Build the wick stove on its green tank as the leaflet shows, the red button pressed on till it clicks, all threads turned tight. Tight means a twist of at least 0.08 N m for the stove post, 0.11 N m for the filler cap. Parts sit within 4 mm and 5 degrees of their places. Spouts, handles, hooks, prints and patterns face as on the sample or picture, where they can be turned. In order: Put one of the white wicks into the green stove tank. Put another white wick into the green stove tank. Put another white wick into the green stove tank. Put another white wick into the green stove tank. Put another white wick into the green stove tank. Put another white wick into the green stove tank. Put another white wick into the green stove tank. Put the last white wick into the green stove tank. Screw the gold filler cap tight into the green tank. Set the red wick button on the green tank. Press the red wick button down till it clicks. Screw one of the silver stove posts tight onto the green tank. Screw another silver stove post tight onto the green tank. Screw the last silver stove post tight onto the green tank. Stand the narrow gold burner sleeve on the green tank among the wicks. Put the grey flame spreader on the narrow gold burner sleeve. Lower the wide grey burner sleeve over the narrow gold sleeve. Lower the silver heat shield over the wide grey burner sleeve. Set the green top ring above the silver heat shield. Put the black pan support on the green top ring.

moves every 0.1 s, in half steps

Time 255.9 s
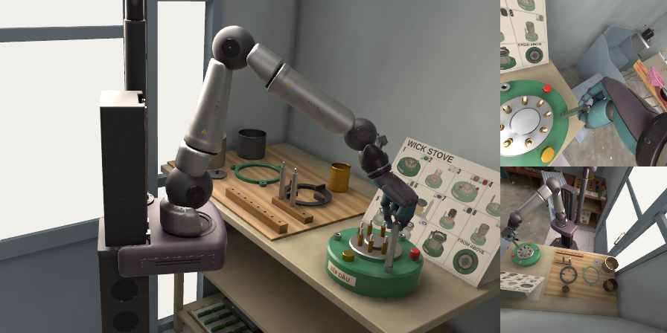C522 R596647535500600501588501452000t512535623i519557626m507544564r490541557l479540552e493554561

R494498491498624502500r499501499l500501499
R492498488496638501500
R490498490496646501500t502518493i504477490l500501499
R489498494496650501500t501519493r500501499
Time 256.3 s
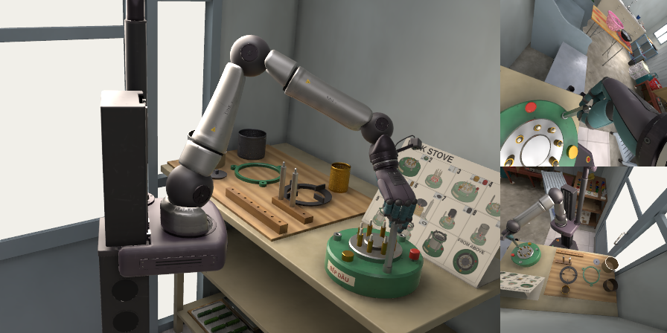C522 R596647534501600502537501407002t512534623i516557625m507544563r490542557l478542551e503561577

R490498498497650504500
R490498500499650504500t499520493
R491498502499644504500
R491498506499608504500
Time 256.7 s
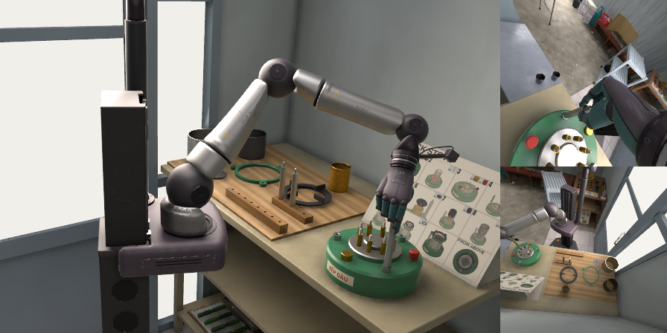C522 R596647532502600500457501410002t509534623i516557625m507544563r490543556l478542551e521575585

R492498509501564504500
hold
hold
R494498511502502502500
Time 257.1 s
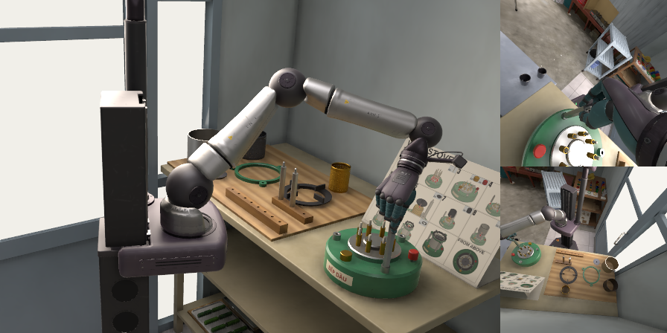C522 R595647532501600499434500425001t508535623i516557625m507544563r490543556l478542551e528581584

Rt502518494i504477490
hold
R498500502500500500500
Rt510519494i502478491
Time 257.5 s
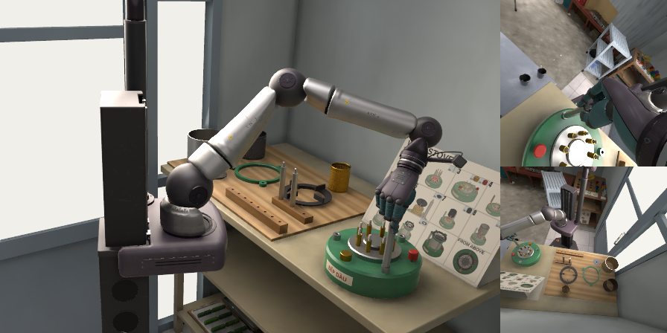C522 R595647532501600499434500425000t506536623i519555625m507545563r490543556l478542551e528581584

hold
hold
R498502500500500500500
hold
hold
